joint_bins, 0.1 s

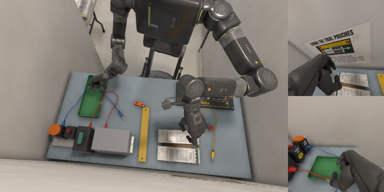R joints 2 13 -22 123 -36 -104 113, 404 -265 107, 58 -1 -82, -2 -100 0, 13, tips 17 27 107, 17 67 108, 7 43 74, -10 40 66, -22 40 59. L joints 76 45 -67 112 41 -107 100, 516 242 292, 18 -6 -98, -69 -72 -8, 9, tips 17 -30 106, 18 -63 107, 6 -43 73, -10 -40 65, -22 -39 59. Torso joints 347. Base. Camera 683 132 971, -37 -14 -92, -34 94 -1

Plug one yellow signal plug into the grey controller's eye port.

118 128 135 135 127 132 127 35 128 128 128 128 128 128 128 128 128 128 128 128 128 128 128 121 133 127 129 122 128 141 33 128 128 128 128 128 128 128 128 128 128 128 128 128 128 128 128 128 128 128
